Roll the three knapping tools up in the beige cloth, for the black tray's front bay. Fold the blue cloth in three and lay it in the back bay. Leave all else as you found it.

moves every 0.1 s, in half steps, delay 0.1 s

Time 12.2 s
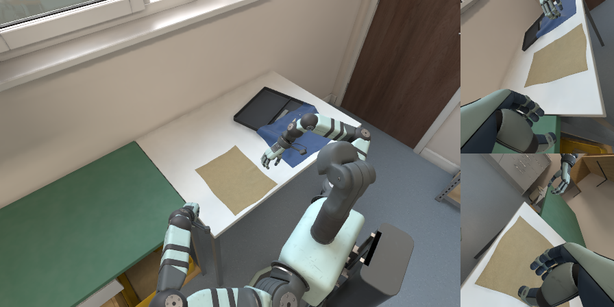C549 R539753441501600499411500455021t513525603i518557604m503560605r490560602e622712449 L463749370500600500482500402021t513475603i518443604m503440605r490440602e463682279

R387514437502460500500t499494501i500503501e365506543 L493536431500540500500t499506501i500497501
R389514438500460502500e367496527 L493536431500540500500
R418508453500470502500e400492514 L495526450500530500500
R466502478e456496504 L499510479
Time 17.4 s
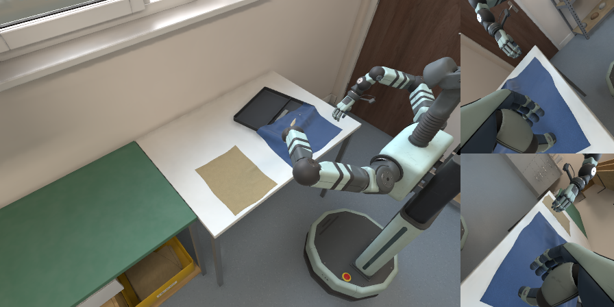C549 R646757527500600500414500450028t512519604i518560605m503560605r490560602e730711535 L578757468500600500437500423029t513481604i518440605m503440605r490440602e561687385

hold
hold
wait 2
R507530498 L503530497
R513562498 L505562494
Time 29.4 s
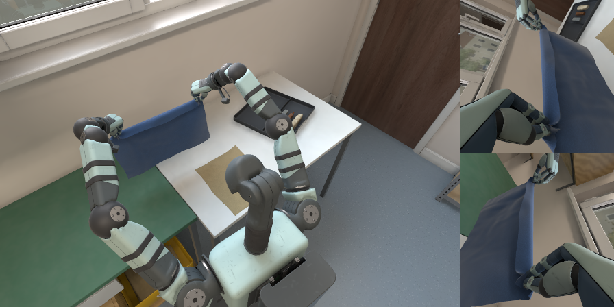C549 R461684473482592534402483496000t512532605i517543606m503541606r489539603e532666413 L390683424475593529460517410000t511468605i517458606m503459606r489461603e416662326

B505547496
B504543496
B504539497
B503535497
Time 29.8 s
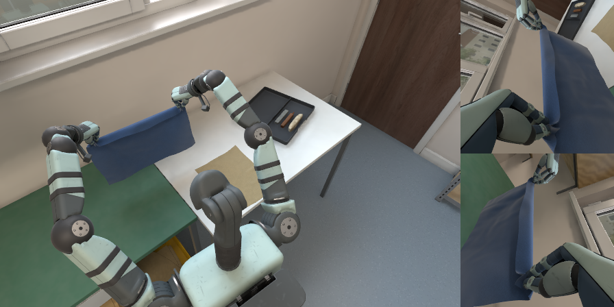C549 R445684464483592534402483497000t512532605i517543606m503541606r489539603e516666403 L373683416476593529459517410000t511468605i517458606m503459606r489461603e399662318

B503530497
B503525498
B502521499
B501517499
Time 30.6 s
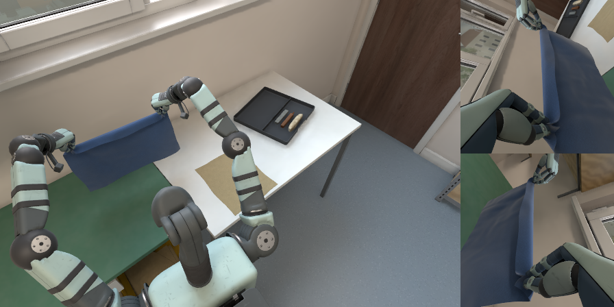C549 R431684457483592534402483498000t512532605i517543606m503541606r489539603e504666396 L359683409476593529458518411000t511468605i517458606m503459606r489461603e385662312

hold
hold
hold
hold
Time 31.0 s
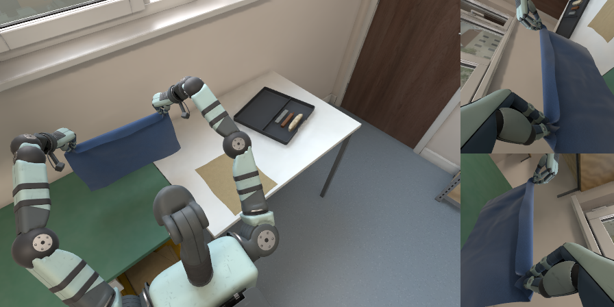C549 R432684457483592534402482498000t512532605i517543606m503541606r489539603e504666396 L360683410476593529458517411000t511468605i517458606m503459606r489461603e385662312

hold
hold
hold
hold
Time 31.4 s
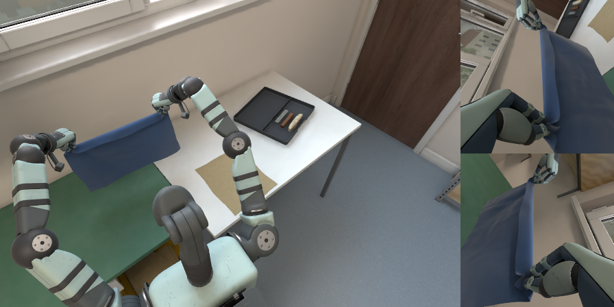C549 R432684457483592534402482498000t512532605i517543606m503541606r489539603e504666396 L360683410476593529458517411000t511468605i517458606m503459606r489461603e385662312

R494538517 L494538520
R487578539500502500500 L485578542
R487596546 L483596549
R493594533 L492594535
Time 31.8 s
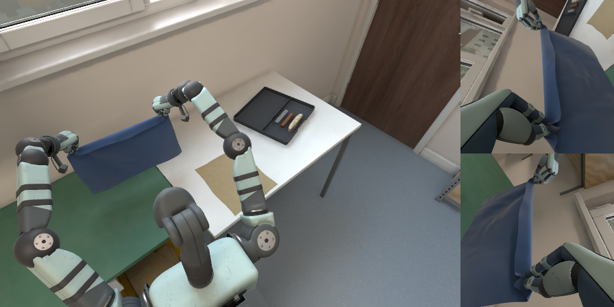C549 R430695462483593534402483499000t512532605i517543606m503541606r489539603e504674402 L358694416476593529458517411000t511468605i517458606m503459606r489461603e382668317

R506586502500500500500 L506586502500502500500
R520576472500498500500 L518576471
R531568451497494498500e564548529 L528570452497506498500
R537568443491488492500 L535568442489512495500
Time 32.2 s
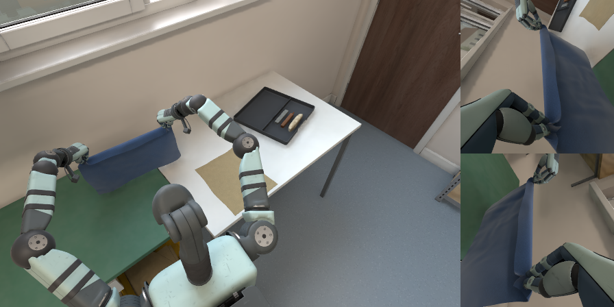C549 R432714462484593533401483498000t512532605i517543606m503541606r489539603e518685409 L359713415477593529457517411000t511468605i517458606m503459606r489461603e374673310

R538570441490486489500 L536568440487514494500e472520466
R539568439489486491500 L536566440487514494500e474522467
R540564438489484491500 L538564437485516493500e477520469
R540562438489484491500 L541562436486516496500
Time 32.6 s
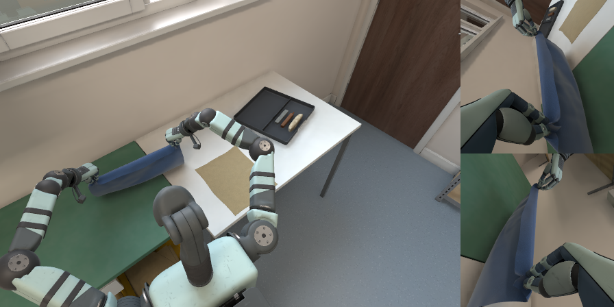C549 R440729449487596525401490489000t512532605i517543606m503541606r489539603e530692411 L368729402483596522448510415000t511468605i517458606m503459606r489461603e369677301

R540564438488486490500 L540564438486514496500
R540564440488486490500 L539564439487514494500
R539566439489486491500 L537564438485514493500
R539564439490486489500 L538564437485514493500
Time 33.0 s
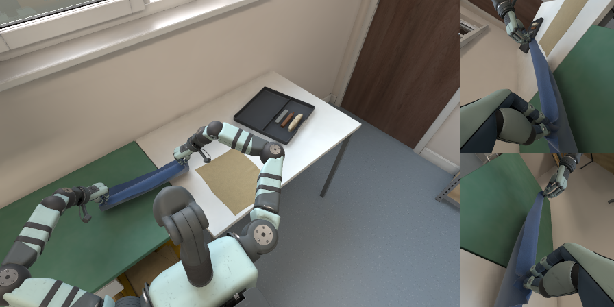C549 R449744435492598515402496478000t512532605i517543606m503541606r489539603e539698411 L377743388489598514439504421000t511468605i517458606m503459606r489461603e365680295

R539560439489486491500 L540560438487514494500
R539554439490488494500e527530496 L539556439489512495500
R538548441492490495500e529532495 L538548441492510495500
R536542444493492496500 L535540442494508494500
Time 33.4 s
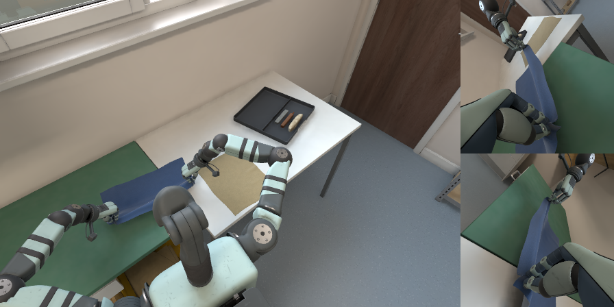C549 R458757421497600508405500469000t512532605i517543606m503541606r489539603e546704409 L385756375494600505432500427000t511468605i517458606m503459606r489461603e363684290

R536538444493492496500 L534536443496506495500e488524474
R537536443492492497500 L534534443495506497500e490524475
R534538446494494498500 L534536446493508496500
R532538454494494498500 L531538451494506494500
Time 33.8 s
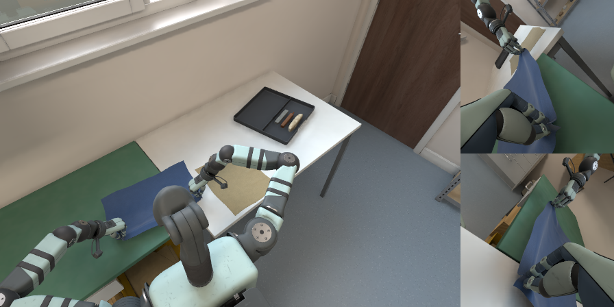C549 R465766409499600502407500464000t512532605i517543606m503541606r489539603e553708407 L393765362498600502428500430000t511468605i517458606m503459606r489461603e360689284

R521538471 L519540470
R508536488 L508536488
R501522498 L500522496500502500500
R500508500
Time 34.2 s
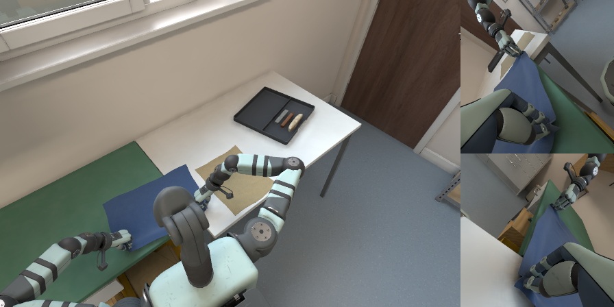C549 R469774404500600500408500462000t512532605i517543606m503541606r489539603e555710406 L397773357500600500427500432000t511468605i517458606m503459606r489461603e359692283

hold
hold
hold
R501498498
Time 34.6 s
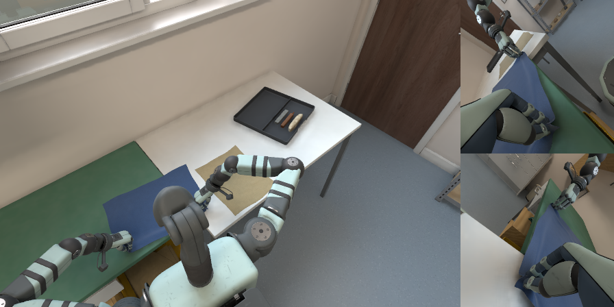C549 R469774404500600500408500462000t512532605i517543606m503541606r489539603e555710406 L397773357500600500426500432000t511468605i517458606m503459606r489461603e359692283

hold
L500498500
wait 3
R503498499t502517493i500490496m501496497r500502500 L499498497t503483494i499509497m500504498r500498500
R504498500t501503498i501503500m500508500r499510501 L499496494t502497498i500494501m500492500r499490501
R506498502t501487499i501516501m500518500r498522501 L497496493t501513500i500482501m500481501r499477501
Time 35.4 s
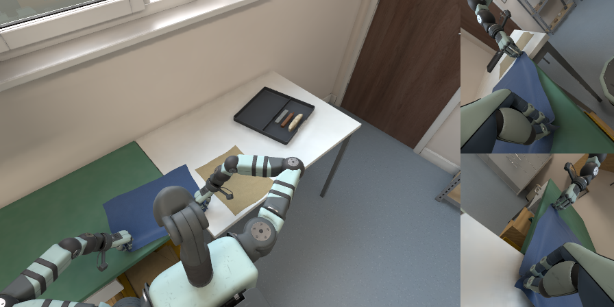C549 R469774404500600500408500462000t513533605i518544606m504543606r489541603e556710406 L396773357500600500426500432000t511468605i517457606m503458606r489459603e359692283

R509496501t500480500i500521500m500521500r500522500 L496498495t501519500i500479501m501478501r500478500
R507496500t500479500i499520499 L496496495t501520500i500481499m501485499
R506498502t500488500i499511499m500510500r502508499 L497496493t500512500i500489498m500490499r501492499
R506496502i500504499r501505499 L497496493t500504500r500495499
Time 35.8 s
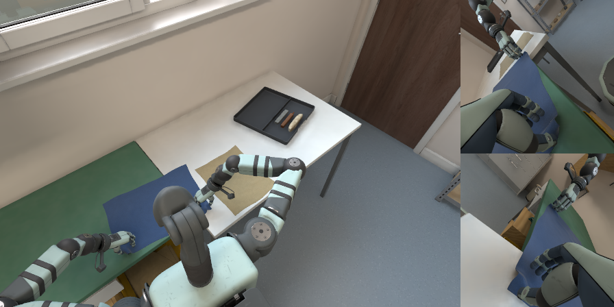C549 R471773404500600500408500462038t513514605i517565606m503563606r489562603e557710405 L395772356500600500426500432037t513486605i517436606m504438605r489438603e359692281

R506492502t500499500 L494492494t500501500
R509482501 L493482493r500498500
R511466502 L494466491
R509442501 L495442492
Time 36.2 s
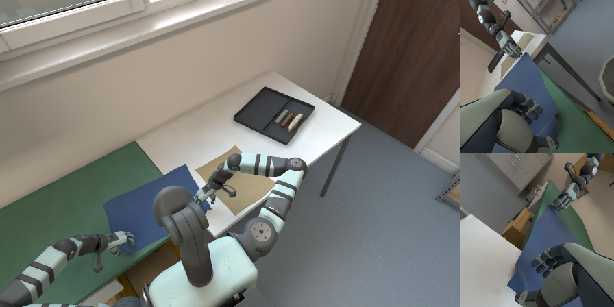C549 R472769405500600500408500462040t513512604i518566605m503565606r490566602e558709404 L394768355500600500426500432040t513487605i517434605m503434606r489434602e360691278

R508428498 L497428493
R504450498 L499450494
R501482498
hold
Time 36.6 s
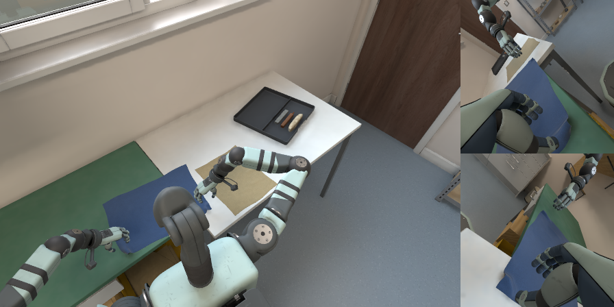C549 R473759405500600500408500462040t513512604i518566605m503565606r490566602e559705403 L393758354500600500426500432040t513487605i517434605m503434606r489434602e361688275

L500500500
hold
hold
hold
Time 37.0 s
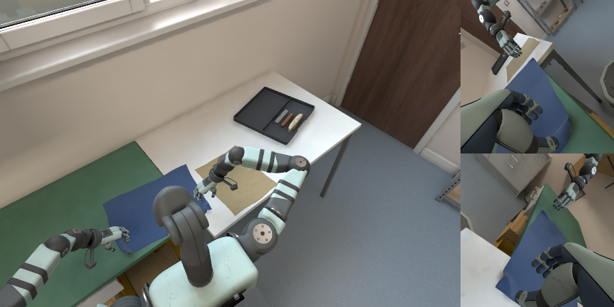C549 R473759405500600500408500462040t513512604i518566605m503565606r490566602e559705403 L393758354500600500426500432040t513487605i517434605m503434606r489434602e361688275

R501496498 L501498498
hold
hold
hold
R532496539500518500500t500504500i500497500m500497499r500497500 L489494495500490500500
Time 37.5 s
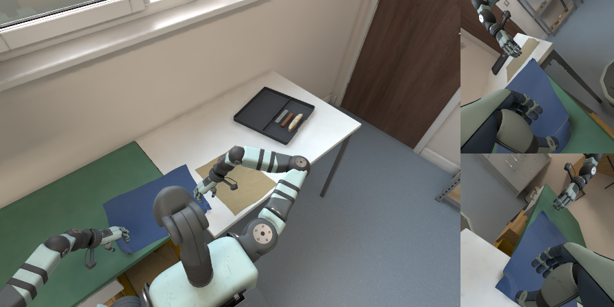C549 R473759405500600500408500462040t513512604i518566605m503565606r490566602e559705403 L393758354500600500426500432040t513487605i517434605m503434606r489434602e361688275

R562494578500536500500t500510499i500495500 L475488491500482500500
R575494591500544500500t500502500i500499500m500498500r500499500 L471486489500480500500
R575494591500544500500t500504500i500498500m500499500r500499500 L473484490500480500500
R572494591500542500500t500498500 L470486491499480502500
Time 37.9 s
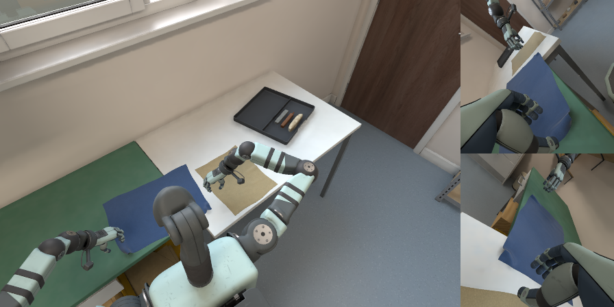C549 R486758421500600500401500487032t513518604i518563605m503563605r490563602e569707396 L388756352501600500436500424040t513487605i517434605m503434606r489434602e362690269

R571494593500542500500t500499500i500499500 L468488491499480502500
R572494591501544498500 L469486492500480500500
R572492588503544499500 L470486491500480500500
R572492588500544500500 L469486490500480500500
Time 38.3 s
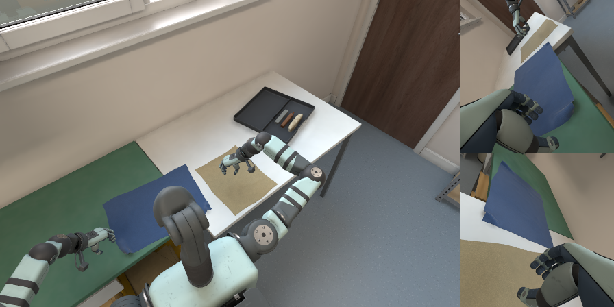C549 R501757442500600500402500520032t513517604i518562605m503562605r490563602e572708393 L381753351500600500448500415040t513487605i517434605m503434606r489434602e362692264

R571494590500544500500 L470486491500480500500
R570494592501542498500 L470486491500480500500
R571492590501542498500e480498520 L470486491502480501500
R571492590502544501500 L470486491502482501500e500514488
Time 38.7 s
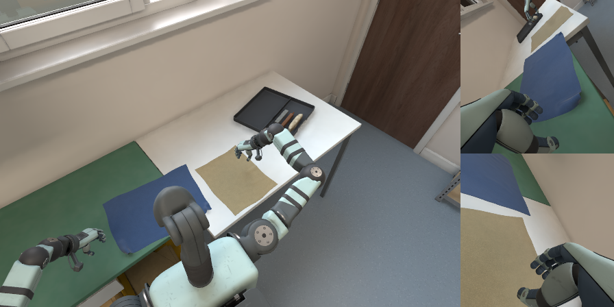C549 R517756463500600499414500551032t513517604i518562605m503562605r490563602e569707396 L375750349500600500462500408040t513487605i517434605m503434606r489434602e363694259

R571494590502544501500 L469486490500482500500e500514493
R569492589501542498500 L469488490500480500500
R563494583501538498500 L472488492500482500500
R539494551503526499500 L483490494500488500500
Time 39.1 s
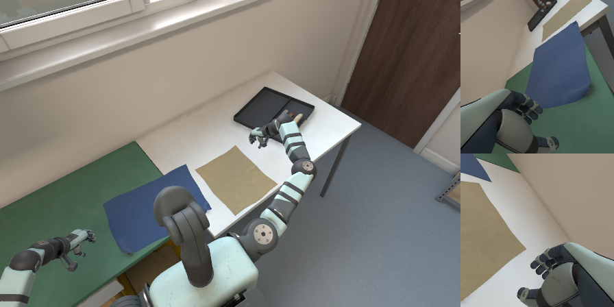C549 R533755483499600499435500576032t513517604i518562605m503562605r490563602e559704403 L368747348500600500476500403040t513487605i517434605m503434606r489434602e363697257

R513496518
hold
hold
hold
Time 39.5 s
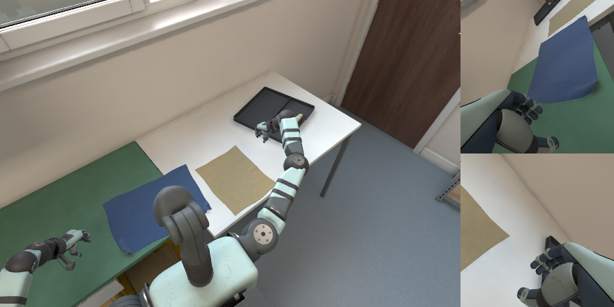C549 R537755487500600500441500581032t513517604i518562605m503562605r490563602e558704404 L367746347500600500479500402040t513487605i517434605m503434606r489434602e363697257

hold
R497498498 L498500499
R497498498 L498502499
hold
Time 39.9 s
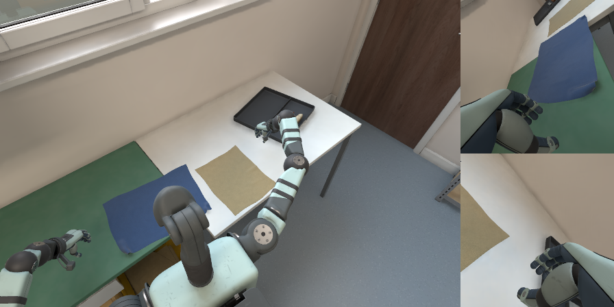C549 R536755488500600501441499581032t513517604i518562605m503562605r490563602e558704404 L366747347500600500479500402040t513487605i517434605m503434606r489434602e363697257

R498498499
hold
hold
B500498501
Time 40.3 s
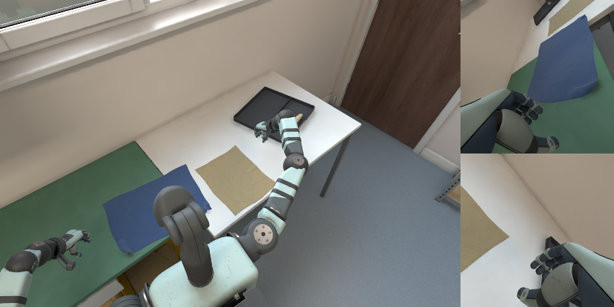C549 R536755488500600501441499581032t513517604i518562605m503562605r490563602e557704404 L366747347500600500479500402040t513487605i517434605m503434606r489434602e363697257

B498493503
B496485506
L506496499499500502500 B493477509
B491469512
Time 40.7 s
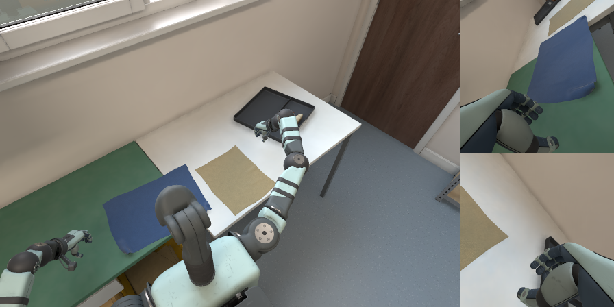C549 R537754490500600501440500580032t513517604i518562605m503562605r490563602e562704407 L369747347501600500481500402040t513487605i517434605m503434606r489434602e370697257

B489461515
B488455518
B487449521
B486444523
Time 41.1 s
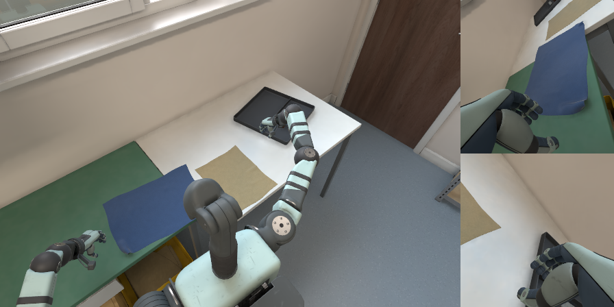C549 R546754498500600501436499577032t513517604i518562605m503562605r490563602e575704418 L385747347500600500485500401040t513487605i517434605m503434606r489434602e391697257

B484440524
B483437525
B483434526
B483433527
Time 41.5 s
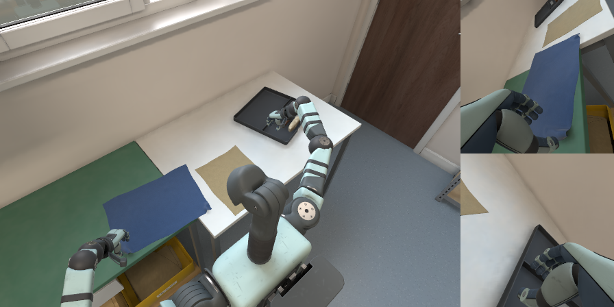C549 R557754511500600501430499572032t513517604i518562605m503562605r490563602e592704434 L408747348500600500493500400040t513487605i517434605m503434606r489434602e422697259

B483433527
B483434526
L500500497 B483437525
B484440525
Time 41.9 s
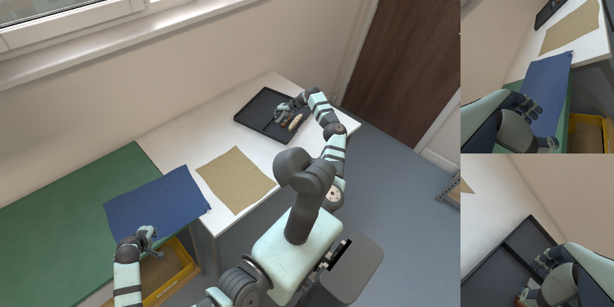C549 R568755527500600500425499566032t513517604i518562605m503562605r490563602e609704452 L433747352500600500501500400040t513487605i517434605m503434606r489434602e454697264

B485444523
B487449521
B488455518
B490461515
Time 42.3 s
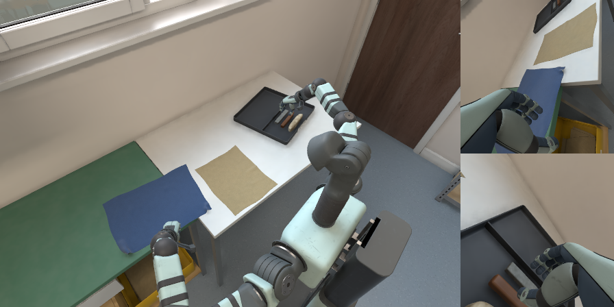C549 R576755540500600500420499560032t513517604i518562605m503562605r490563602e621704467 L453747357500600500508500400040t513487605i517434605m503434606r489434602e478697270

B491468513
R499496496500500500500 B493476510
B496484506
B498493503
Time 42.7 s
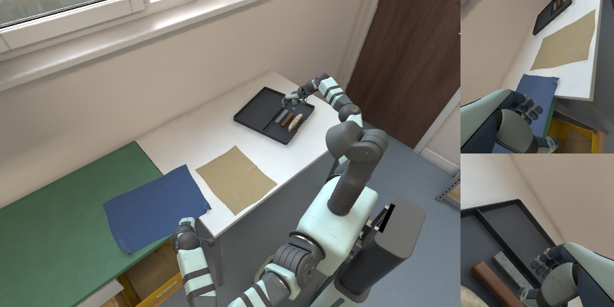C549 R580755547500600500418500558032t513517604i518562605m503562605r490563602e627703475 L464747360500600500512500401040t513487605i517434605m503434606r489434602e490697273

hold
hold
hold
hold
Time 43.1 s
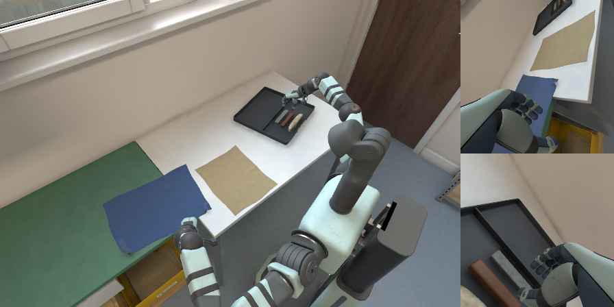C549 R579754547500600500418500557032t513517604i518562605m503562605r490563602e627703475 L464747359500600500512500401040t513487605i517434605m503434606r489434602e491697273

hold
hold
hold
R502526483
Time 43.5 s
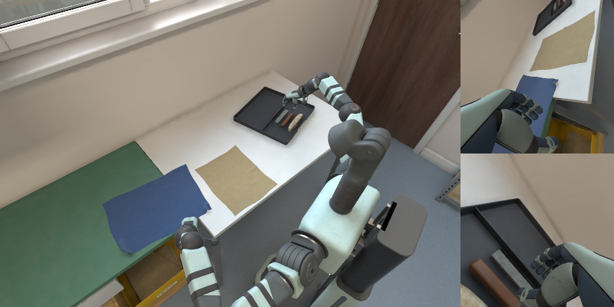C549 R580755547500600500418500557032t513517604i518562605m503562605r490563602e627703475 L465747360500600500512500401040t513487605i517434605m503434606r489434602e491697273

R504552473500502500500t500502500i500499500r500498500
R507560474t501511498i500494499m500497499
R504554479t500501500i500499500m500499500
R501548489t501509498i500494499m500497499
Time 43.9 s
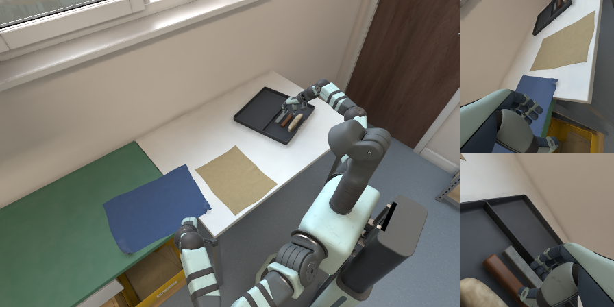C549 R581765543500600500419500558025t513522604i518559605m503561605r490561602e636709473 L465747360500600500512500401040t513487605i517434605m503434606r489434602e491697273

R499540496t499496501i500502501m500499501
R500532497
R502526499
R502514499i500501500
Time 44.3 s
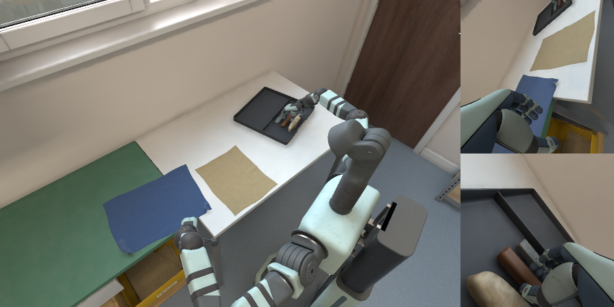C549 R581774542500600500418500558026t513521604i518560606m503560605r490561602e636712473 L465747360500600500512500401040t513487605i517434605m503434606r489434602e491697273

Rt500498500
Rm500501500
hold
hold
Rm500502500
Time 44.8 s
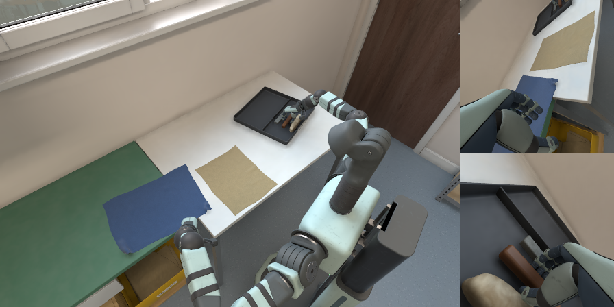C549 R581775542500600500419500558028t513519604i518560605m503559605r490561602e636712473 L465747360500600500512500401040t513487605i517434605m503434606r489434602e491697273

hold
R503498498
hold
R502498499t500499501
Rm500499500
hold
Rt500504500i500496500m500497500r500497500
Rt500507499i500495500m500495500r500495500
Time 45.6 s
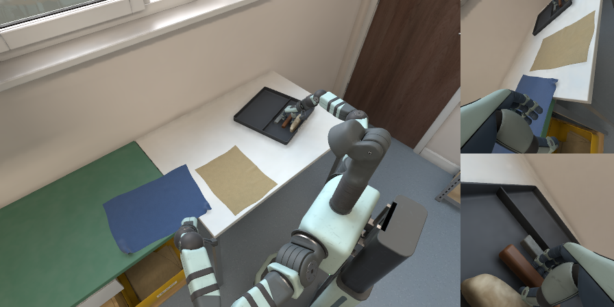C549 R581775542500600500418500558029t512518605i518560605m503560605r490561602e636712473 L465747360500600500512500401040t513487605i517434605m503434606r489434602e491697273

Rt500507499i500494500m500495500
Rt500506500i500494500m500495500r500495500
Rt500504500i500494500m500495500r500495500
Rt500501500i500498500m500499500r500494500
